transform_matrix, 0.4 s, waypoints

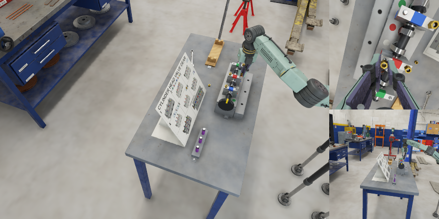R 741 130 195, 0 0 -100, 81 59 0, 12. Base. Camera 499 1117 1107, 38 -47 -80, -80 -60 -3
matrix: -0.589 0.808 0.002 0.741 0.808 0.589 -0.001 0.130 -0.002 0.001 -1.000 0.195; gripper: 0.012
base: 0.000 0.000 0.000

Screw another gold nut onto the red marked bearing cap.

matrix: -0.587 0.810 0.003 0.742 0.810 0.587 -0.001 0.130 -0.003 0.002 -1.000 0.193; gripper: 0.007
